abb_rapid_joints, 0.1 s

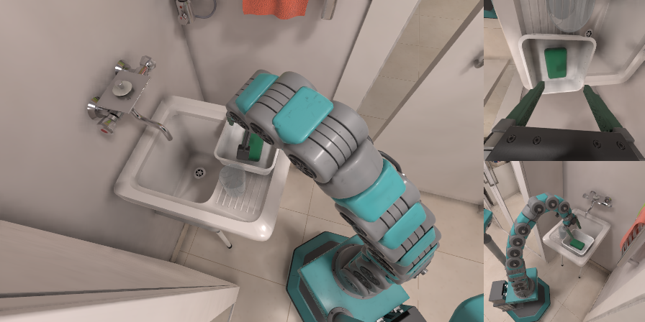R joints -10 4 -9 9 5 37 67, 507 179 930, 40 -11 -91, 69 69 22, 80. Torso joints 204. Camera 177 336 1466, 42 -16 -89, -47 -88 -6
MoveAbsJ [-10.2,3.9,-8.9,9.1,4.7,36.7,67.1], vmax, fine, tool0;
g_MoveTo 80.0;
Set_torso [204.2];

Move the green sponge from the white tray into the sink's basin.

MoveAbsJ [-10.7,3.5,-9.6,10.5,4.9,35.7,65.8], vmax, fine, tool0;
